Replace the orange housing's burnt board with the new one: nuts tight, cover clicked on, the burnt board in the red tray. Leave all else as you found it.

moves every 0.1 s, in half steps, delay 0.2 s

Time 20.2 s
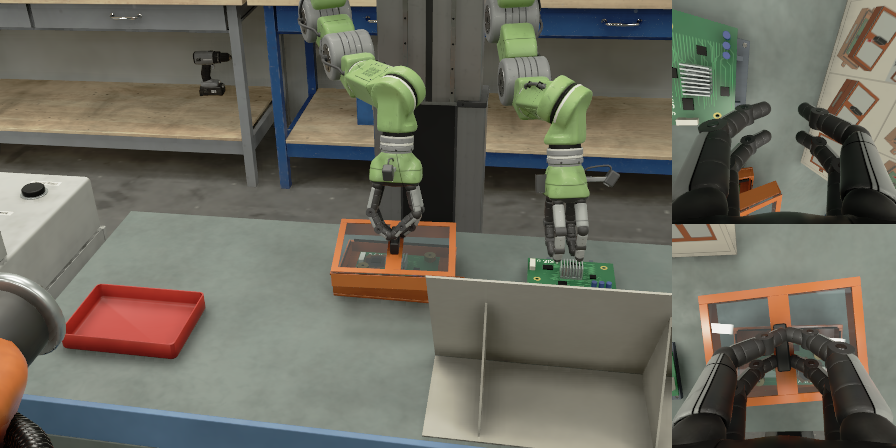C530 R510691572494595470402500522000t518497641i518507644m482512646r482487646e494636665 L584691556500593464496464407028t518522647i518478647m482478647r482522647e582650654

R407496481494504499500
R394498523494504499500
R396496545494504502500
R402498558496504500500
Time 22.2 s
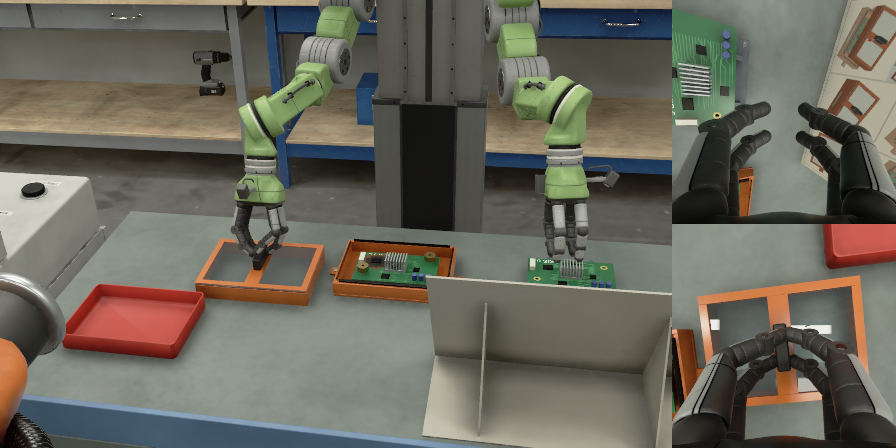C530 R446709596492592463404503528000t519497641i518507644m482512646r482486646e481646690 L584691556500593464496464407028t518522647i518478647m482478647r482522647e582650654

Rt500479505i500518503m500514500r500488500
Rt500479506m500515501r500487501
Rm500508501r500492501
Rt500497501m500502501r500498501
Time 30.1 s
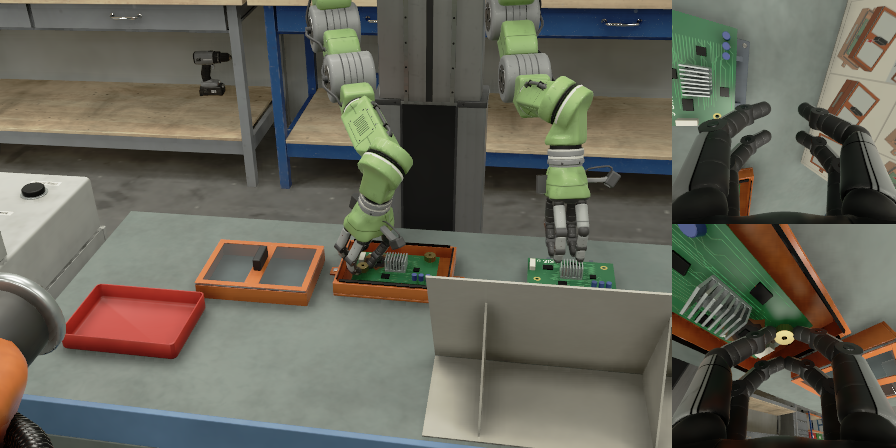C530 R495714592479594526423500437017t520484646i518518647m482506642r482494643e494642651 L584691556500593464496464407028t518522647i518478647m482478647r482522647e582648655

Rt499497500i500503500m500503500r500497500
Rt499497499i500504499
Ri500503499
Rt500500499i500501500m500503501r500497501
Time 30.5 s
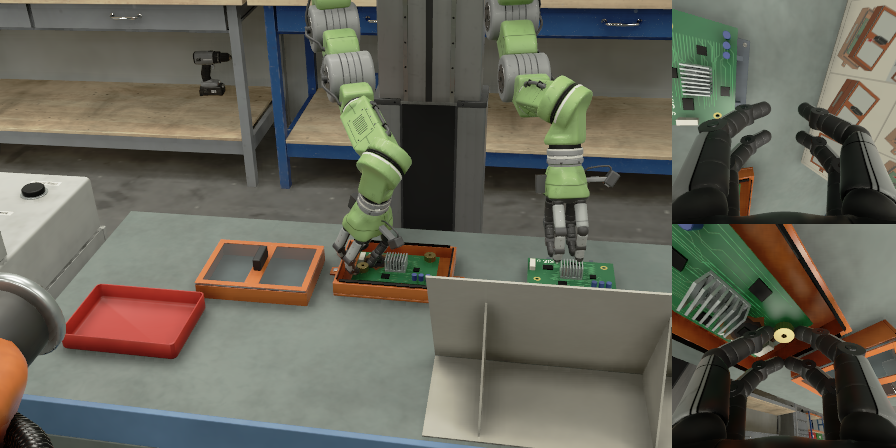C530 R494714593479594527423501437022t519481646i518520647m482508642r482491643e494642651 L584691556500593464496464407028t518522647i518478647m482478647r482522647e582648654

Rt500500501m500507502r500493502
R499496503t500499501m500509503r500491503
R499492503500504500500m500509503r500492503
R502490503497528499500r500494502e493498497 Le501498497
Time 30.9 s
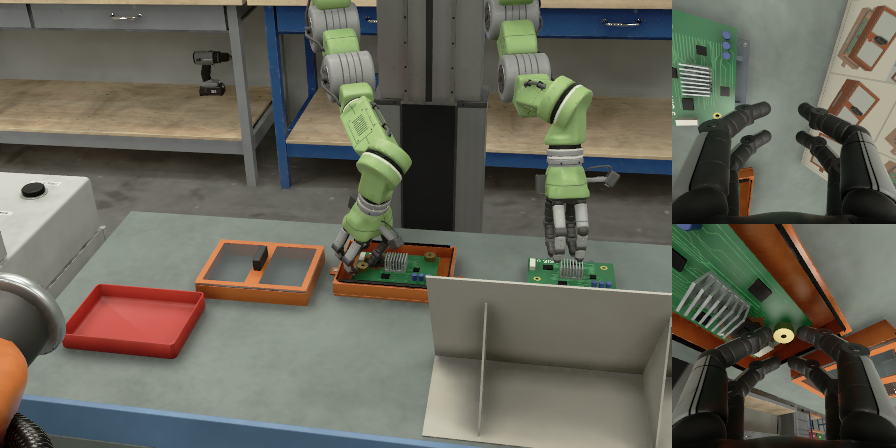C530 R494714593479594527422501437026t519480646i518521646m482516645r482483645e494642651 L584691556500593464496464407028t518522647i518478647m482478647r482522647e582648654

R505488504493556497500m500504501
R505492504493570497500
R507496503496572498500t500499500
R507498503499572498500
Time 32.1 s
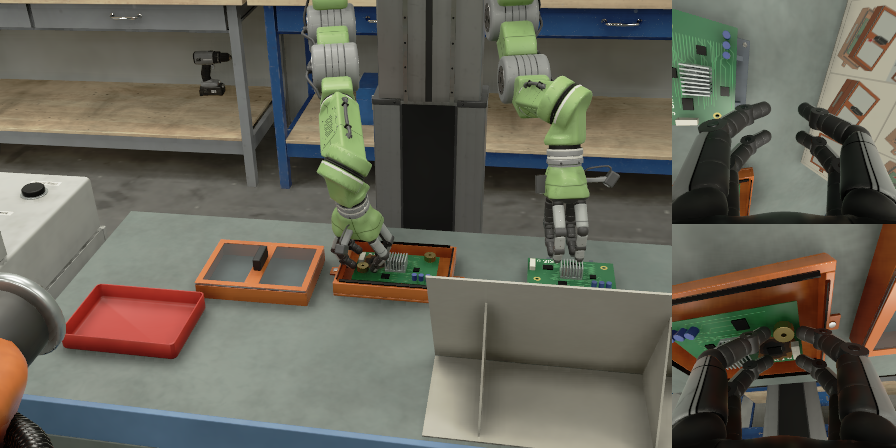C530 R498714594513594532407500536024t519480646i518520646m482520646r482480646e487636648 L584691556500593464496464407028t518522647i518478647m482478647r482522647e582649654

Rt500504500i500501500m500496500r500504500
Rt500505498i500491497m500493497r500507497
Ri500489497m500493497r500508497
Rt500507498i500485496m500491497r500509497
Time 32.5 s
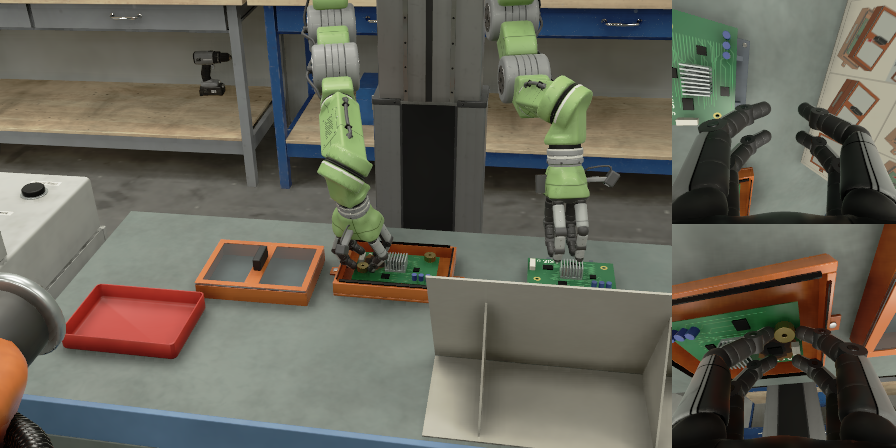C530 R498714594512594532407500536020t519484646i518520647m482515646r482486646e487636648 L584691556500593464496464407028t518522647i518478647m482478647r482522647e582649654

Rt500508498i500484496m500493498r500507498
Rt500509497i500484495m500493498r500506498
Rt500510496i500482494m500495498r500505498
Rt500511496i500481493m500494498r500506498
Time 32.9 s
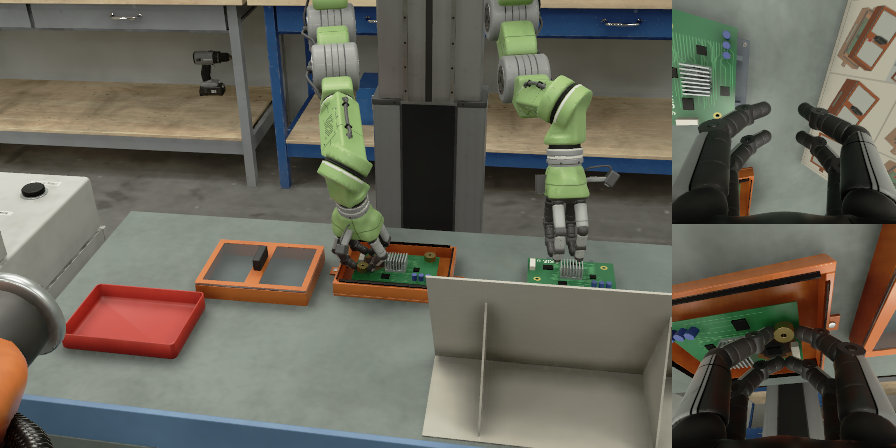C530 R498714594512594532407500536019t519484646i518519647m482507643r482494643e487636648 L584691556500593464496464407028t518522647i518478647m482478647r482522647e582649654

Rt500511495i500480492m500493497r500507497
R499500503t500514495i500480492m500491496r500510496
Rt500514494i500478491m500490495r500511495
Rt500515494m500489495r500511495
Rt500516493i500476490m500487494r500512494
R499500503500492500500t500517493i500475489m500486493r500513493
R498500504500484500500t500518492i500474488m500485492r500514492
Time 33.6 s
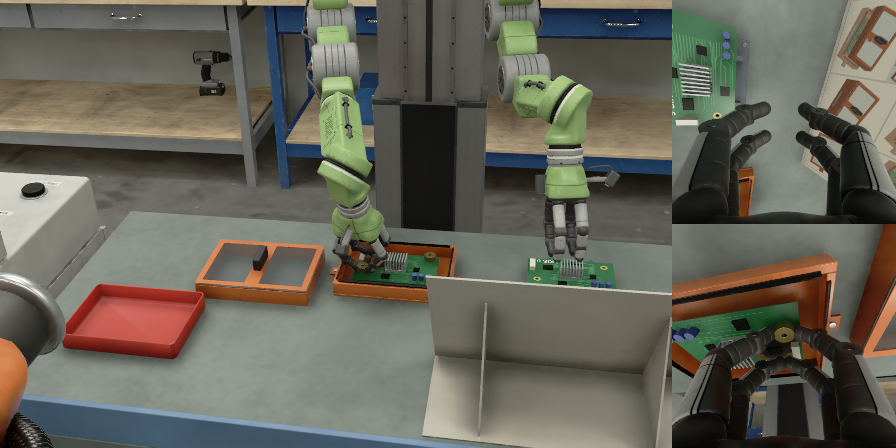C530 R498714594512594532406500535016t519485646i518517646m482506643r482495643e487636648 L584691556500593464496464407028t518522647i518478647m482478647r482522647e582649654

R496498505500470500500i500473488m500484492r500516492
R495498503500458500500t499519491i500472486m500483491r500517491
R492500503500446500500t499520490i500470485m500482490r500518490
R492500503499440498500
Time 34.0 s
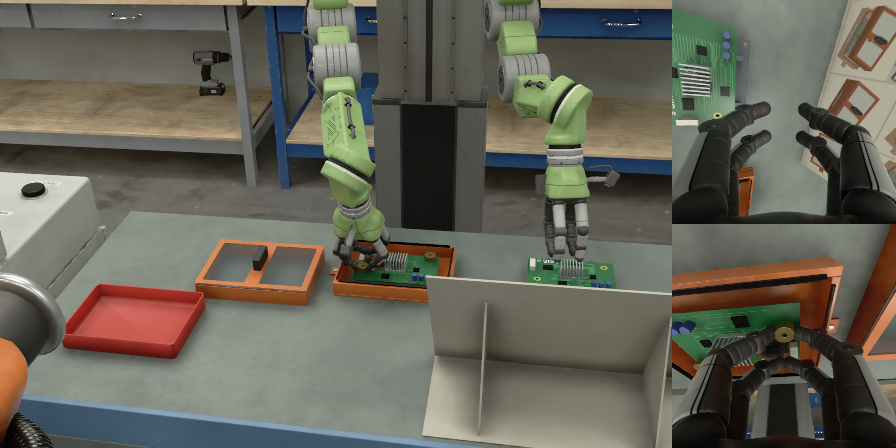C530 R497714594506594534401500516015t519485646i518516646m482506643r482495643e489636647 L584691556500593464496464407028t518522647i518478647m482478647r482522647e582649654

R492498503499436498500t499521490i500468484m500480489r500520489
R492498503500440500500t500522489i500467483m500479488r500521488
R494500502498462501500t500523488i500466482m500478487r500522487
R497500502498486501500t500524487i500466481m500477486r500523486
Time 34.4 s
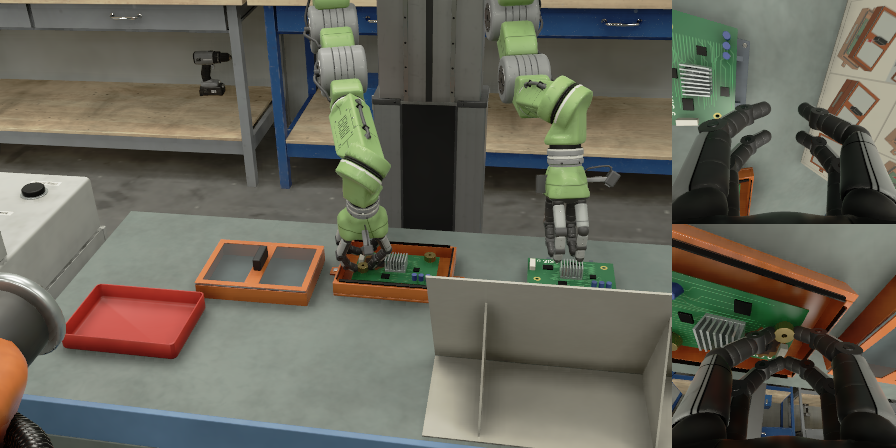C530 R496714594493594533403501477015t519485646i518516646m482505643r482495643e492638648 L584691556500593464496464407028t518522647i518478647m482478647r482522647e582649654

R499498503500498500500t500525487i500465480m500476485r500524485
Rt500526486i500464479r500525484
Ri500462478m500474484r500526483
R499498503500498500500t499527485i500462477m500474483r500526482
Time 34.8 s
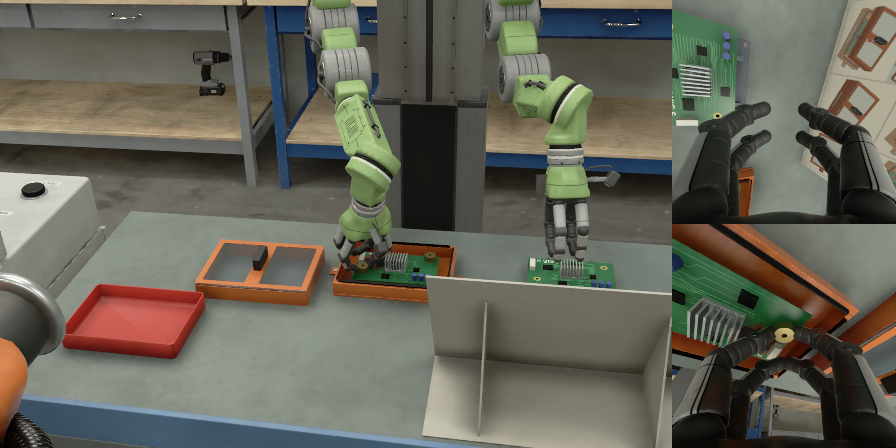C530 R495714594489594532406500466015t519486646i518516646m482505643r482495643e492639648 L584691556500593464496464407028t518522647i518478647m482478647r482522647e582649654

R497498502500482500500t499528485i500461477m500473482r500527482
R496498500500464500500t499528484i500460475m500472481r500528480
R493498500500446500500t500529483i500459474m500471480r500529480
R492498498497432499500t500530483i500458473m500470479r500530479
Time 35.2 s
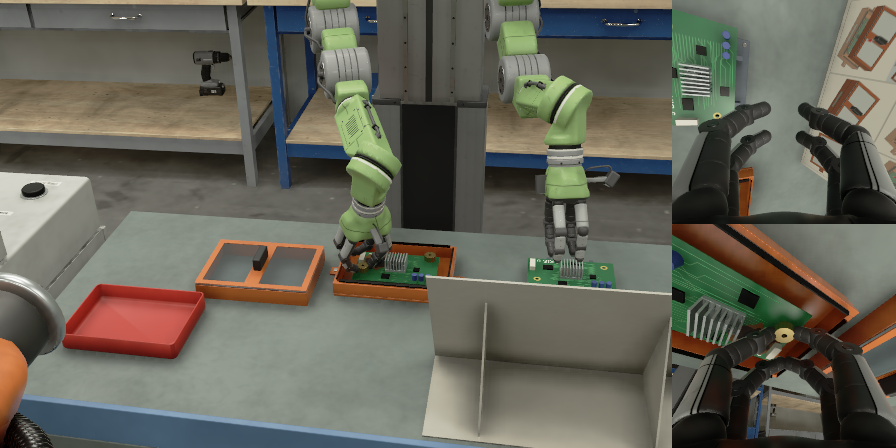C530 R495714594486594531410501457014t518486646i518516646m482505642r482496643e493640649 L584691556500593464496464407028t518522647i518478647m482478647r482522647e582649654

R492498495497416499500t500531482i500457472m500469478r500531478
R491498494500402500500
R494498490500394500500
R495498489500394500500t500524488i500466482m500476485r500524485
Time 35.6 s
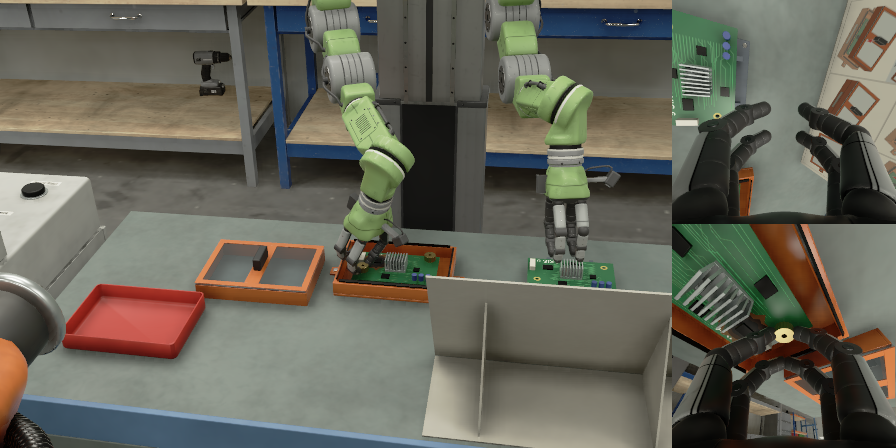C530 R493714592470594516453500412014t518486646i518516646m482505642r482496642e495646657 L584691556500593464496464407028t518522647i518478647m482478647r482522647e582649654

R498498489498394501500t500509497i500487496m500491496r500509496
R500498488498394501500t500501500i500499500m500499500r500501500
R502500489500394500500i500499500
R503500491500394500500
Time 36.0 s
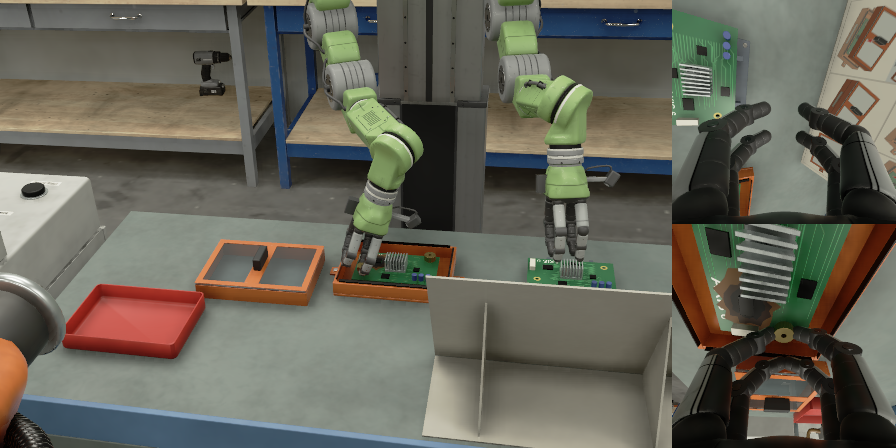C530 R493714589467594494518500402016t518484647i518516647m482506643r482495643e493654669 L584691556500593464496464407028t518522647i518478647m482478647r482522647e582649654

R506500491500394500500
R507500493500394500500
R509500496498394501500t500504498
R511500498497394499500t500505498
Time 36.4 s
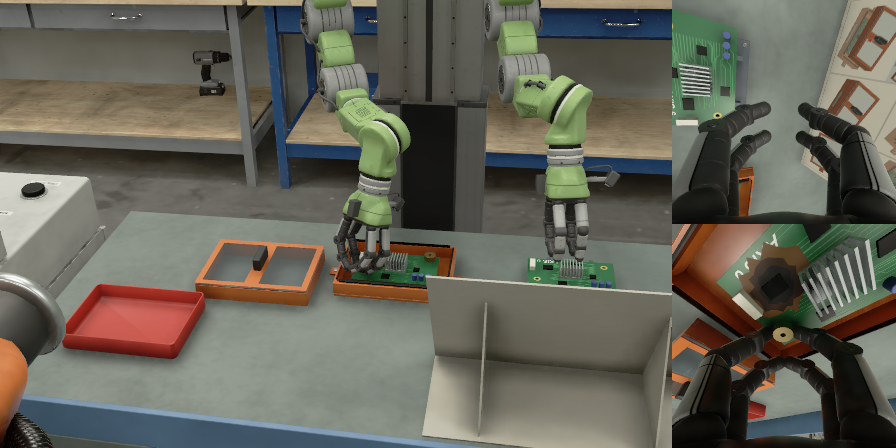C530 R494714586481594473582500443018t518483647i518517647m482507644r482494644e489659680 L584691556500593464496464407028t518522647i518478647m482478647r482522647e582649654

R513500501500394500500t500506498i500497499
R513500506500394500500
R512500507500394500500t500506498i500496499
R511500510500392500500
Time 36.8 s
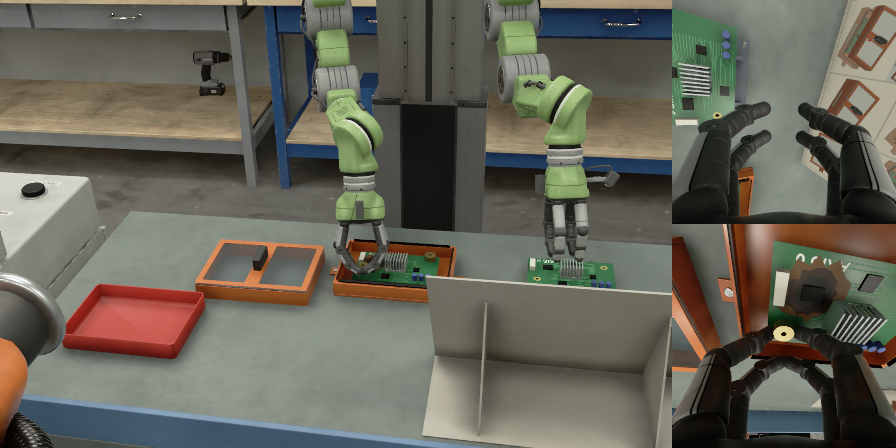C530 R497714585506594467599500516018t518484647i518517647m482507644r482494644e486661683 L584691556500593464496464407028t518522647i518478647m482478647r482522647e582649654

R509500511500392500500t500506498i500495498
R506500513500394500500t500507498
R503500515500394500500
R503498515500396500500i500494498
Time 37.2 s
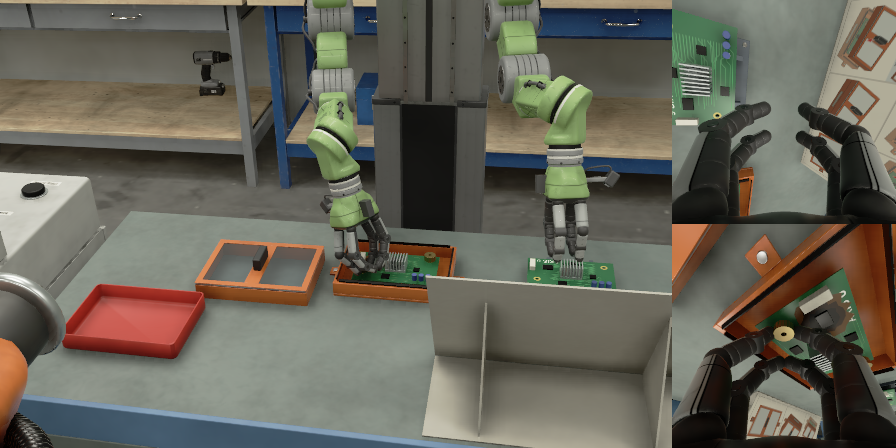C530 R500714587528594480559500581017t518484646i518517647m482507644r482494644e484659675 L584691556500593464496464407028t518522647i518478647m482478647r482522647e582649654

R500500514500406500500t500507497i500493498
R499498513500418500500
R497498509500436500500i500492498
R495500508500454500500t500507497i500491497
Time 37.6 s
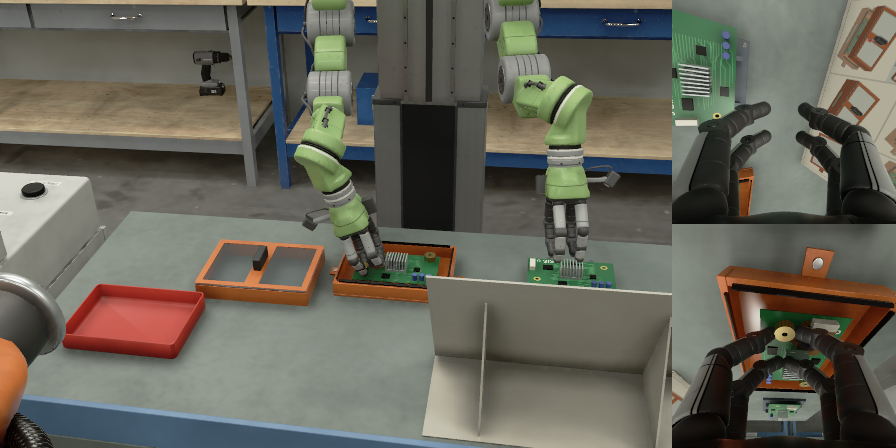C530 R501714590534594505484500599017t518485646i518518647m482505643r482490645e483656664 L584691556500593464496464407028t518522647i518478647m482478647r482522647e582649654

R498500508501476502500i500489497r500511496
Ri500488496r500515494
Ri500487496r500519493
Ri500486495r500521492
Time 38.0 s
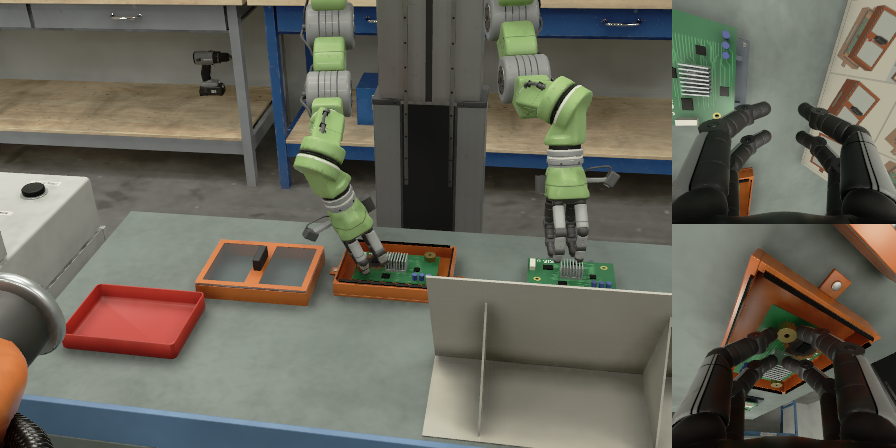C530 R500714590533594512465500594017t518487646i518520648m482504643r482484647e483654660 L584691556500593464496464407028t518522647i518478647m482478647r482522647e582649654

Rt500501498i500489495m500503500r500519491
Rt500495499i500494495m500512502r500511493
R501500509t500493499m500515503r500508494
R501496509t500492500i500495496m500513503r500506495
R502494506498498501500t500494501i500497497m500509502r500506496
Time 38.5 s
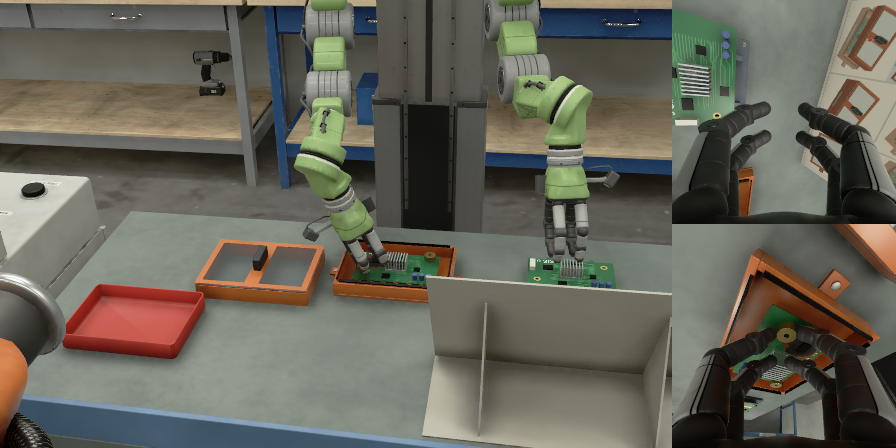C530 R500714591533594512465500594020t518483645i518519645m482513644r482482646e483654661 L584691556500593464496464407028t518522647i518478647m482478647r482522647e582649654

R502488503t500497502i500499499r500506497
R502482503500500500500i500501500m500503501r500506498
R502476503504508502500i500502501r500505499
R499476503507520503500i500504502r500498501
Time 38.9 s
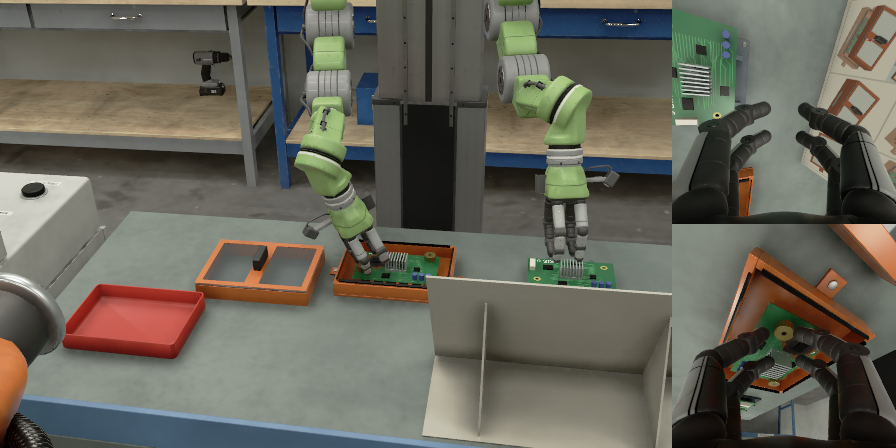C530 R500712591532594512464500593025t518477646i518518644m482521646r482483644e483654661 L584691556500593464496464407028t518522647i518478647m482478647r482522647e582649654

R498480501513538506500i500504502r500493503
R498486501521558510500i500503502r500493503
R498490501529578515500r500495502
R498494501535594518500
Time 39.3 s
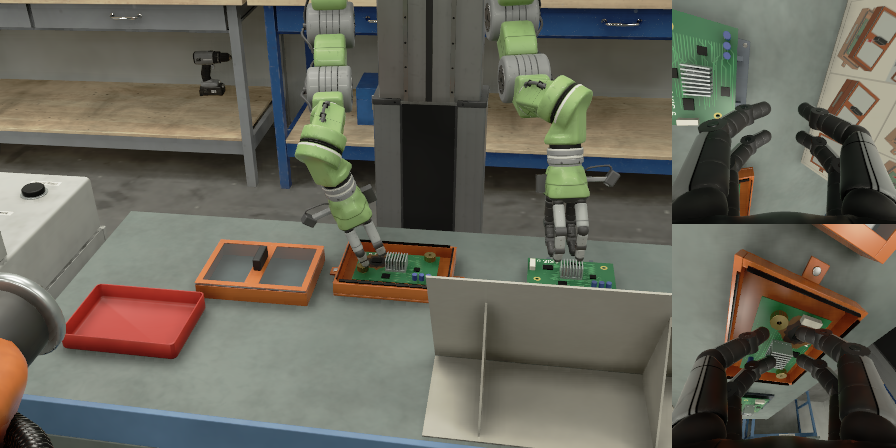C530 R500708591531594513490490599028t518477646i518522646m482522647r482480646e484651660 L584691556500593464496464407028t518522647i518478647m482478647r482522647e582649654

R499496503536600519500
R499496503535600521500
R499498506535602521500
R498498504533602522500
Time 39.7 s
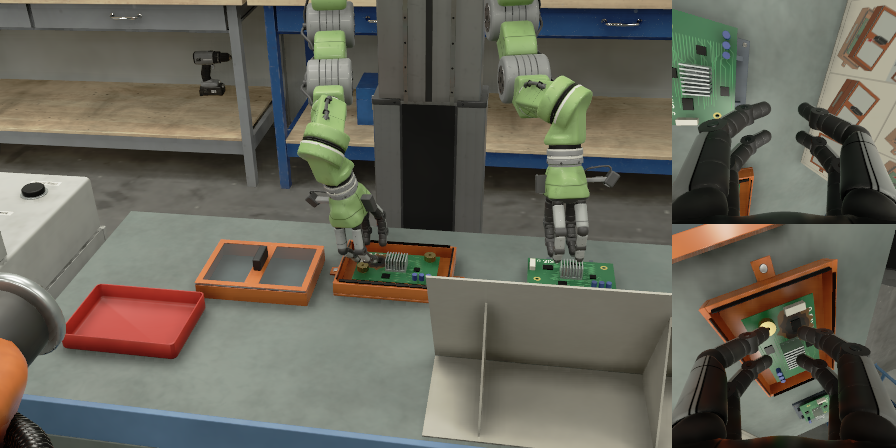C530 R500707591528595516565469569029t518477647i518522646m482522647r482478647e484646659 L584691556500593464496464407028t518522647i518478647m482478647r482522647e582649654

R498500504534602523500
R499500503532602524500
R499498503532602524500
R498498504531602525500
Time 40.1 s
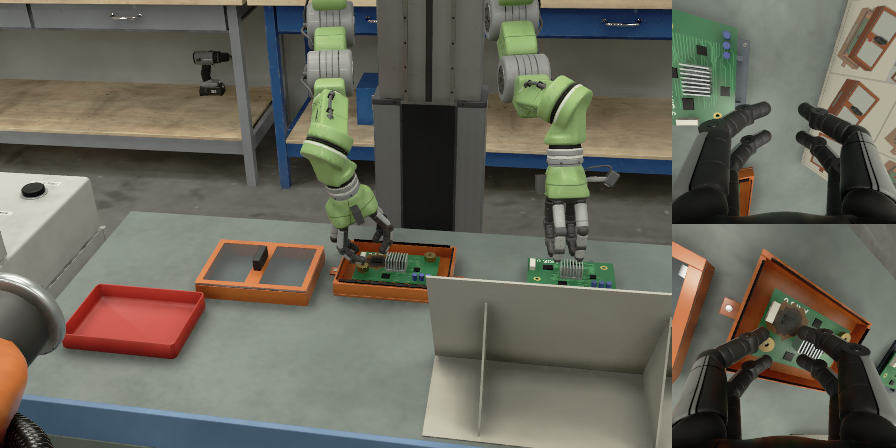C530 R500707592525595519597475497029t518477647i518522646m482522647r482478647e484641657 L584691556500593464496464407028t518522647i518478647m482478647r482522647e582649654

R498498504529602527500
R498498504529602527500e502482489
R499498503527602528500
R499500503527602528500e502488489
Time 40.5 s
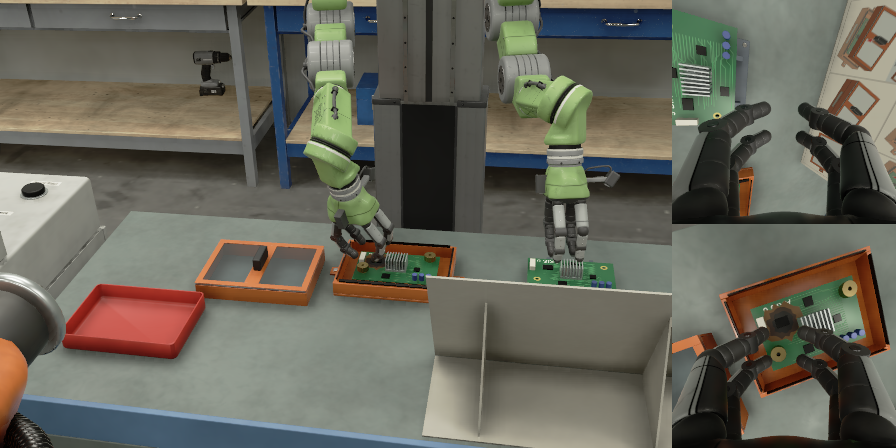C530 R499707592522595522570500429029t518477647i518522646m482522647r482478647e485636655 L584691556500593464496464407028t518522647i518478647m482478647r482522647e582649654

R498498504526600529500e502494489
R498498504526600529500e503498491
R498498504525602532500e503498491
R498500504525604532500e503502491
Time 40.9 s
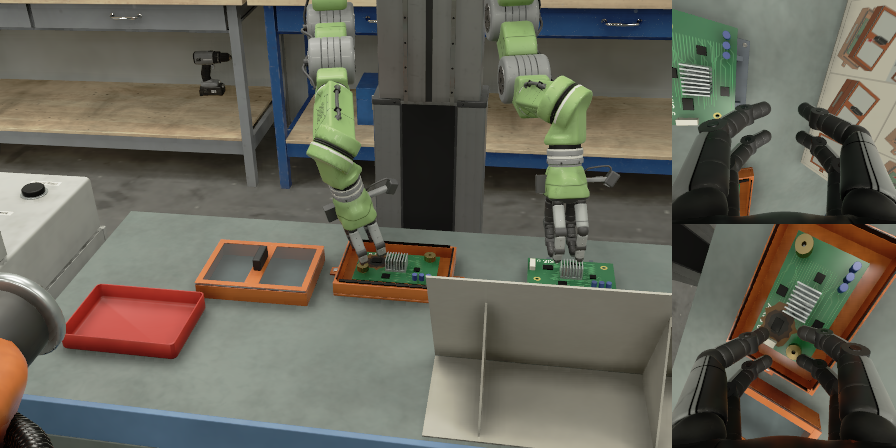C530 R499707593520595525511523403029t518477647i518522646m482522647r482478647e485634653 L584691556500593464496464407028t518522647i518478647m482478647r482522647e582649654

R499498503523602533500e503504491 Le501500497
R499498503522600534500e503500491
R499498503522602534500e503498491
R498500504522602534500e502500492 Le501498497
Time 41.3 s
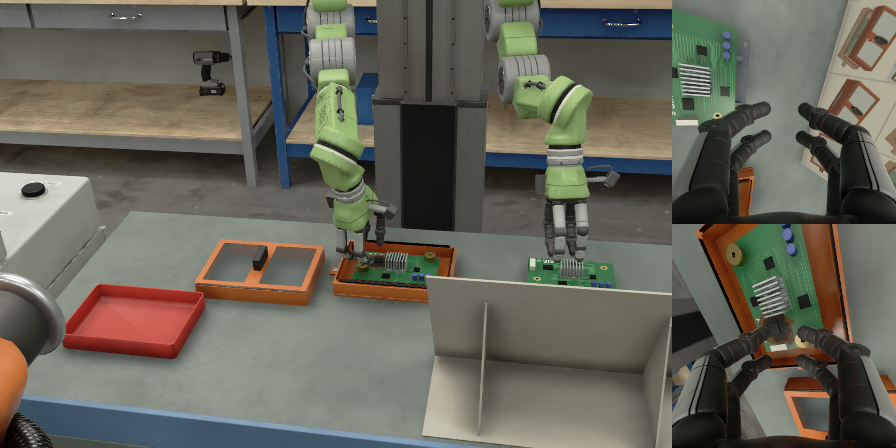C530 R499707593517595528438532429029t518477647i518522646m482522647r482478647e486634652 L584691556500593464496464407028t518522647i518478647m482478647r482522647e582649654

R498500504520602535500e503498491
R498500504518598536500e503496491
R498506504516588532500
R499510503513572527500e502502489 Le501498497
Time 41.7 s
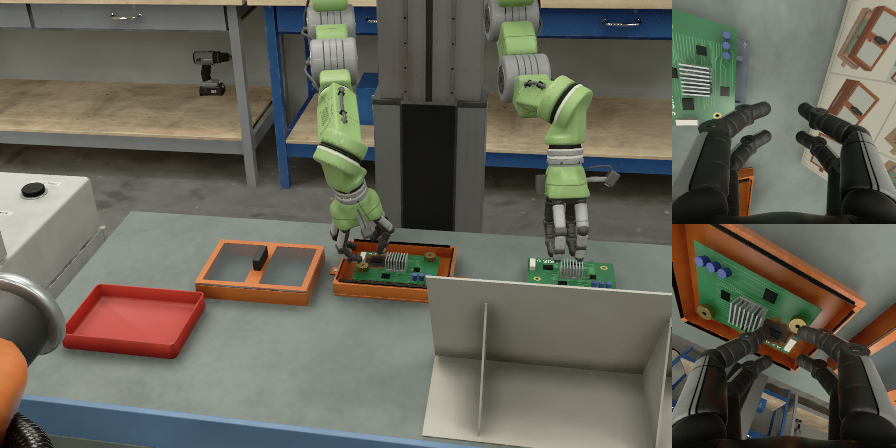C530 R498707593514594531401516495029t518477647i518522646m482522647r482478647e487634650 L584691556500593464496464407028t518522647i518478647m482478647r482522647e582648654

R499514503507548519500
R499520503505528511500
R499518503
R499516503500504500500t500503500i500498500m500497500r500503500
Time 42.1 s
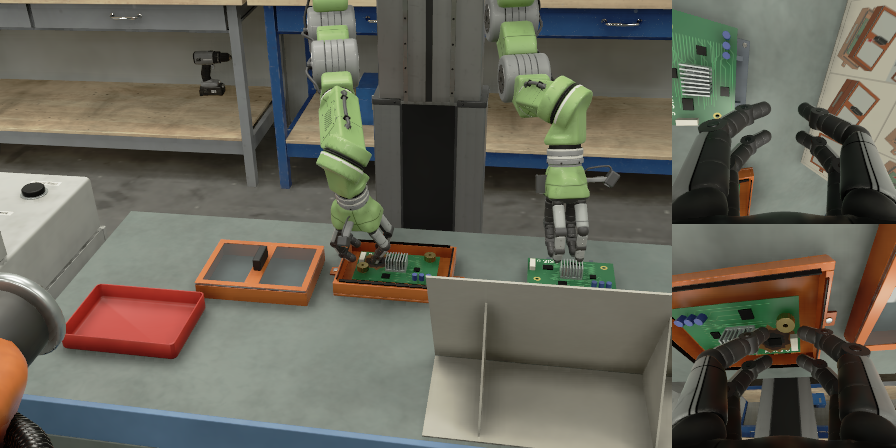C530 R498711593512594532406501534029t518477647i518522646m482522647r482478647e487634649 L584691556500593464496464407028t518522647i518478647m482478647r482522647e582648654

R499512503t500505500i500495500m500495500r500505500
R499508503
Rt500505500i500495500m500495500r500505500
R499502503500498500500t500502500i500499500m500499500r500501500
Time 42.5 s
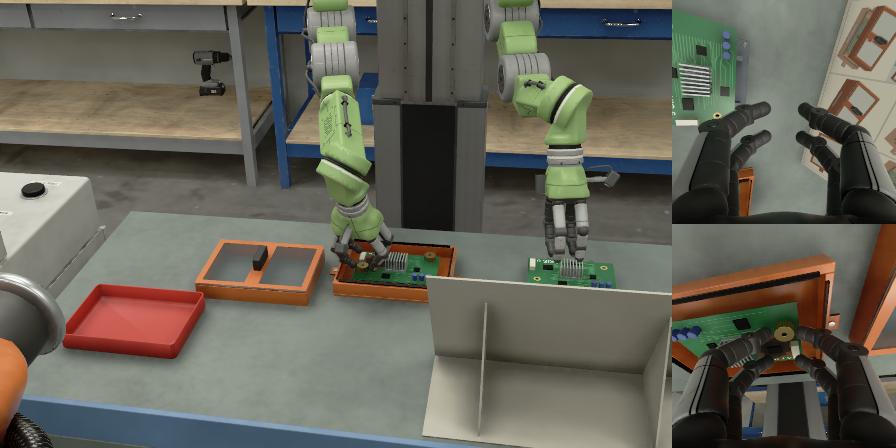C530 R498714593513594532407501536022t518481646i518519647m482518647r482482647e487635648 L584691556500593464496464407028t518522647i518478647m482478647r482522647e582648654

R499500503500490500500t500508497i500487495m500488495r500512495
R498498504500476500500t500519491i500471486m500472486r500528486
R495498503498456501500t500528484i500460475m500462476r500538476
R494498502498438501500t500526485i500462477m500473482r500527482
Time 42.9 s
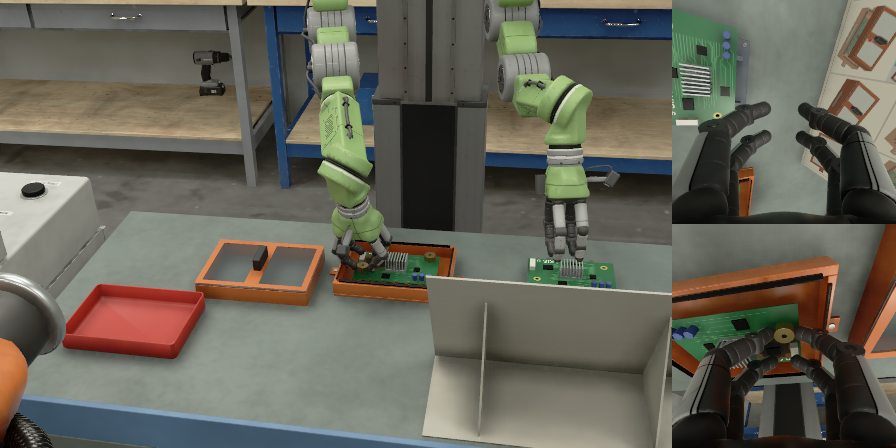C530 R498714594510594533404501528017t518484646i518517646m482507642r482493642e488636648 L584691556500593464496464407028t518522647i518478647m482478647r482522647e582648654

R491496501500418500500t500526486i500463478m500475484r500525484
R490496499500402500500t500525488i500464480m500476486r500524486
R491496497497396499500t500524488i500465480m500477486r500523486
R491496497497394499500i500465481m500477487r500523487
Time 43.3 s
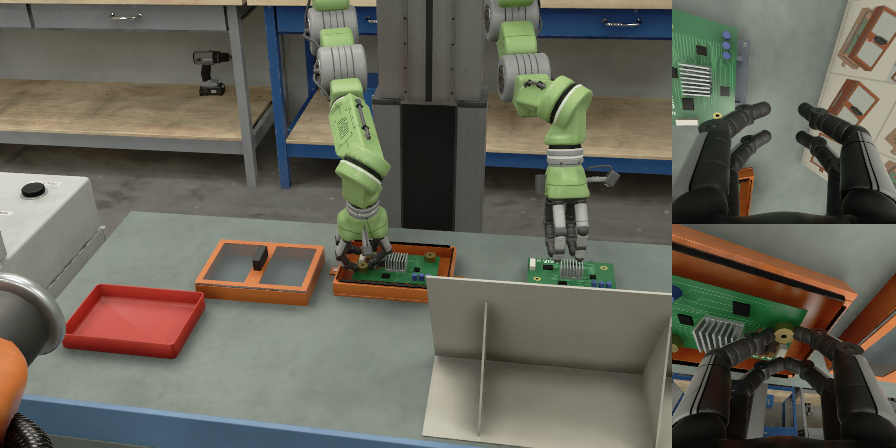C530 R495714594490594533404501471015t518485645i518516646m482505641r482495641e492638648 L584691556500593464496464407028t518522647i518478647m482478647r482522647e582648654

R491496494498394501500t500523489i500466482m500478487r500522487
R495496492500394500500t500522489i500467483m500479488r500521488
R496498491500394500500t500522490i500469484m500480489r500520489
R497498492499394498500t500521491i500470485m500481490r500519490
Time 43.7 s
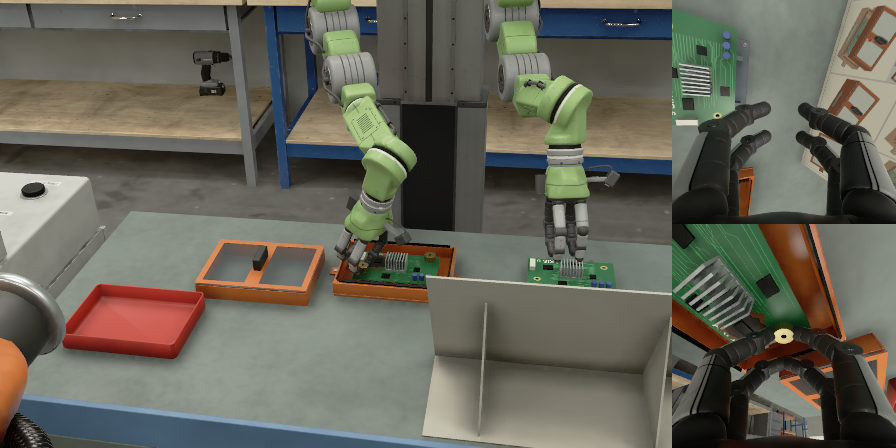C530 R493714592470594517452500412015t518485646i518516646m482505642r482495642e495646656 L584691556500593464496464407028t518522647i518478647m482478647r482522647e582648654

R499498491497394499500t500520491i500472486m500482491r500518491
R502498492498394501500i500473487m500484491r500516491
R505498492500394500500t500518492i500476489m500486493r500514493
R505498492500394500500t500516493i500478490m500488494r500512494
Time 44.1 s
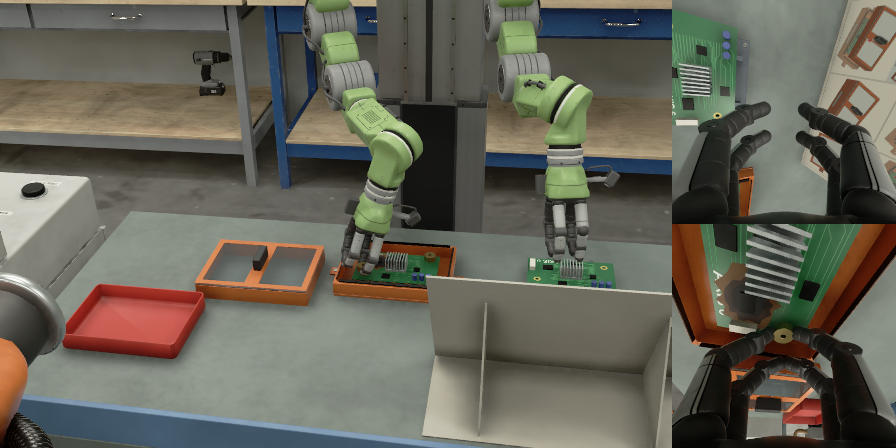C530 R493714588469594488536500407015t518484646i518515646m482505643r482495643e493654669 L584691556500593464496464407028t518522647i518478647m482478647r482522647e582648654

R507498493500394500500t500515494i500480491m500490495r500510495
R508498495498392501500t500514494i500482492m500491495r500509495
R509498496498394501500t500513495m500492496r500508496
R509498499500394500500i500484493m500493496r500507496
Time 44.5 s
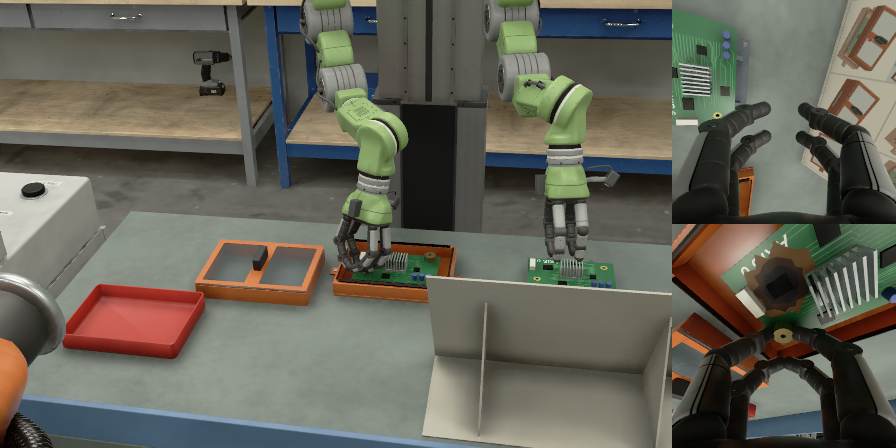C530 R495714586483594471587500450016t519484646i518515646m482506643r482494643e489659680 L584691556500593464496464407028t518522647i518478647m482478647r482522647e582648654

R510498501500394500500m500493497r500507497
R511498502500392500500
R510498505499392498500
R509498506499392498500
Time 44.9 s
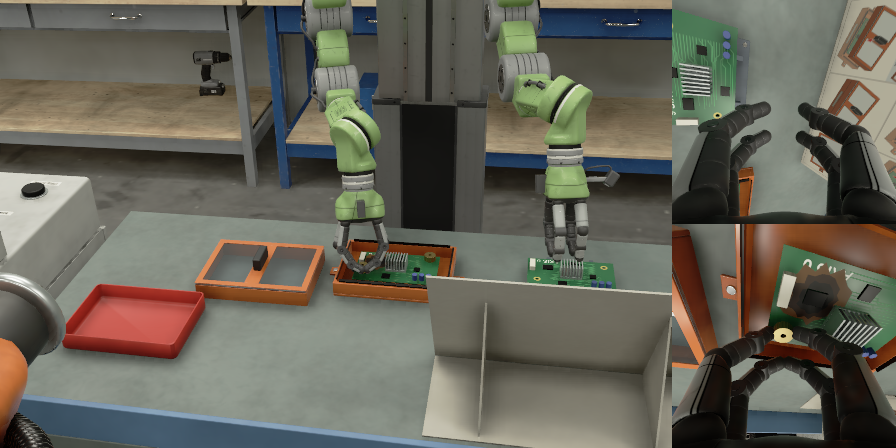C530 R498714586509594467597500525016t519484646i518516646m482506643r482494643e486661683 L584691556500593464496464407028t518522647i518478647m482478647r482522647e582648654

R508498509498394501500
R506498510498394501500
R505498511500394500500
R505498511500396500500t499512495i501484494m500493497r500507497
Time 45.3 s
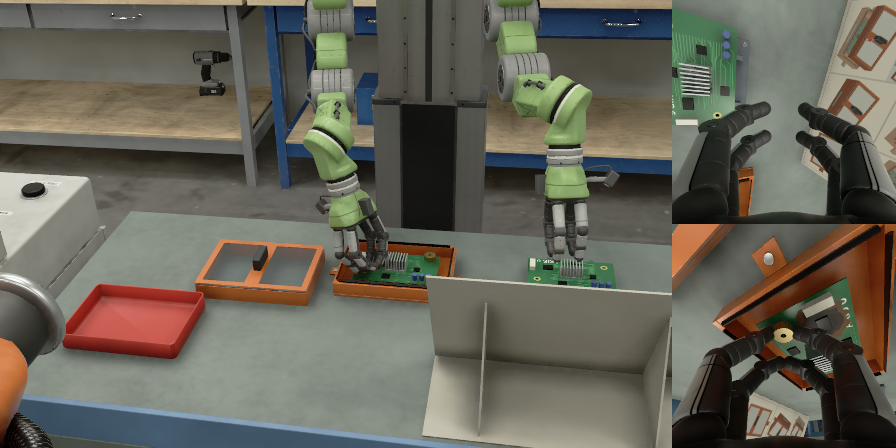C530 R500714588530594482551500586016t519484646i518516646m482506643r482494643e484660676 L584691556500593464496464407028t518522647i518478647m482478647r482522647e582648654

R502498511500404500500i501484494m500494497r500506497
R499498510501416502500i501484494
R501498509501436502500i501484493
R500498507500456500500
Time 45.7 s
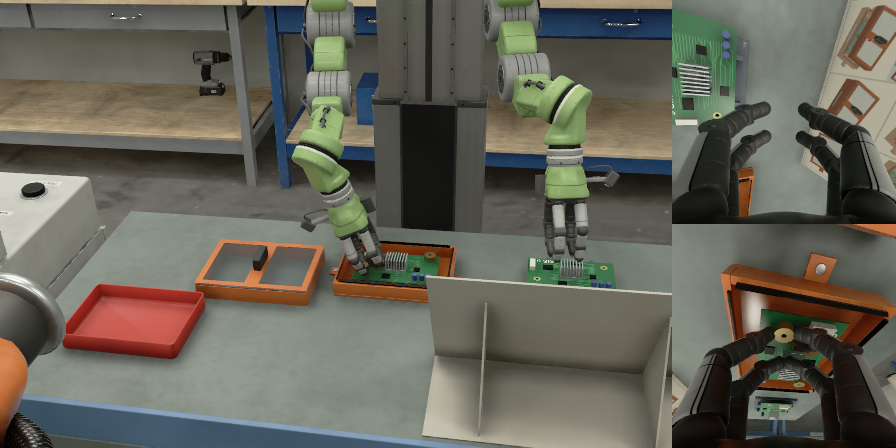C530 R500714590534594507478500598016t518485646i518517646m482506643r482494643e483656664 L584691556500593464496464407028t518522647i518478647m482478647r482522647e582648654

R500498504500476500500
hold
Ri501482493m500493497r500507497
R499498503
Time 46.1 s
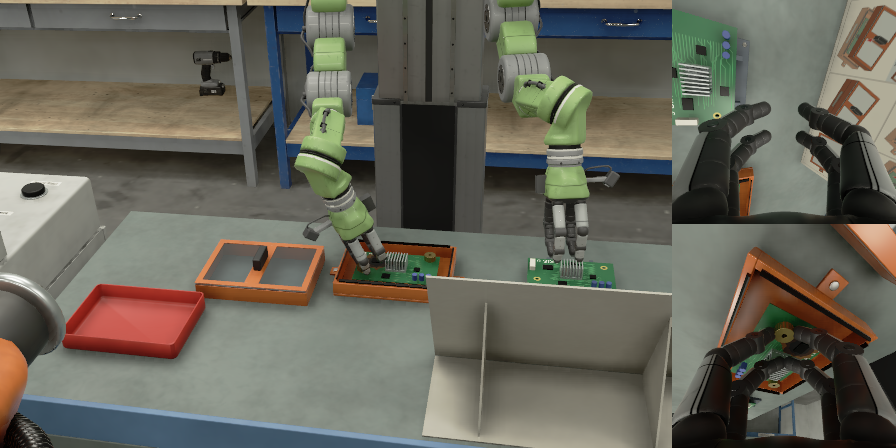C530 R500714591532594513464500593016t518485646i518517646m482506643r482494643e483655661 L584691556500593464496464407028t518522647i518478647m482478647r482522647e582648654

Rt500509497i501486495m500494498r500506498
R499496503t500503499i500495499m500498499r500502499
Rt500499500i500501500m500501500r500499500
R501494502t500499500i500501500m500501500r500499500
R501492502t500498500i500502500m500502500r500498500
R499488503t500498500i500502500m500502500r500498500
